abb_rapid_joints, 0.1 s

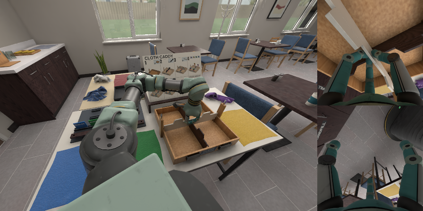R joints -3 125 5 120 -84 88 92, 335 -407 241, 0 0 -100, 0 100 0, 142, tips 0 -82 147, 71 41 147, -71 41 147. L joints 77 63 -77 116 -136 114 90, 441 332 72, 6 2 -100, 26 97 4, 1, tips 0 11 147, 6 -5 145, -5 -5 146. Torso joints 353. Base. Head 58 40. Camera 69 72 547, 40 65 -64, 85 -53 0
T_ROB_R: MoveAbsJ [-2.6,125.5,4.7,120.4,-83.6,88.0,92.3], vmax, fine, tool0;
T_ROB_R: g_MoveTo 142.1;
T_ROB_R: Set_thumb [0.0,-81.8,146.7];
T_ROB_R: Set_index [70.7,40.8,146.7];
T_ROB_R: Set_middle [-70.7,40.8,146.7];
T_ROB_L: MoveAbsJ [77.3,62.8,-76.8,116.2,-135.7,113.9,89.7], vmax, fine, tool0;
T_ROB_L: g_MoveTo 1.4;
T_ROB_L: Set_thumb [0.0,11.0,146.5];
T_ROB_L: Set_index [6.1,-5.3,144.5];
T_ROB_L: Set_middle [-4.5,-5.2,145.6];
Set_torso [353.0];
Set_base [0.0,0.0,0.0];
Set_head [58.0,40.0];

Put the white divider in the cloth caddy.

T_ROB_R: MoveAbsJ [-2.6,125.5,4.8,120.4,-83.6,88.1,92.3], vmax, fine, tool0;
T_ROB_L: MoveAbsJ [77.2,62.8,-77.4,115.9,-135.6,113.2,89.9], vmax, fine, tool0;
T_ROB_L: g_MoveTo 11.6;
T_ROB_L: Set_thumb [0.0,-8.4,135.3];
T_ROB_L: Set_index [-12.8,7.0,130.0];
T_ROB_L: Set_middle [15.8,9.3,128.9];
Set_base [0.0,-0.2,0.0];
